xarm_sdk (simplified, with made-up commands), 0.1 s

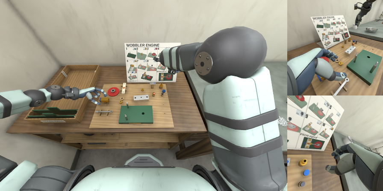R 615 -179 185, 7 1 -100, 70 -72 4, 32, tips 13 17 104, 20 62 105, 5 61 105, -8 34 56. L 447 244 142, -25 -67 -70, -94 35 0, 50, tips 13 -8 105, 20 -70 106, 5 -70 105, -8 -34 56. Base. Head 0 53. Camera 129 3 596, 60 0 -80, 0 -100 0
right.set_servo_cartesian([614.8, -179.3, 184.5, 177.5, -3.1, 44.2])
right.set_gripper_position(337)
right.move_thumb(12.7, 16.9, 104.3)
right.move_index(19.5, 61.5, 105.1)
right.move_middle(5.1, 61.4, 105.3)
right.move_ring(-8.3, 33.7, 56.0)
left.set_servo_cartesian([446.7, 243.7, 141.7, 180.0, -45.4, -110.2])
left.set_gripper_position(525)
left.move_thumb(12.7, -7.9, 104.7)
left.move_index(19.8, -70.5, 105.6)
left.move_middle(5.2, -70.2, 105.3)
left.move_ring(-8.4, -33.8, 55.9)
base.move(0.0, 0.0, 0.0)
head.move(-0.1, 52.7)

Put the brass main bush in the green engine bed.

right.set_servo_cartesian([635.9, -161.2, 169.8, 178.6, -2.0, 53.7])
right.move_thumb(12.9, 16.8, 104.3)
right.move_index(19.7, 61.7, 104.5)
right.move_middle(5.1, 61.5, 105.3)
right.move_ring(-8.3, 33.9, 56.3)
left.set_servo_cartesian([447.0, 243.3, 141.8, 179.9, -45.4, -110.1])
left.set_gripper_position(529)
left.move_thumb(12.8, -7.7, 104.7)
left.move_index(19.7, -70.8, 105.5)
left.move_middle(5.1, -70.2, 105.8)
left.move_ring(-8.4, -34.5, 55.4)
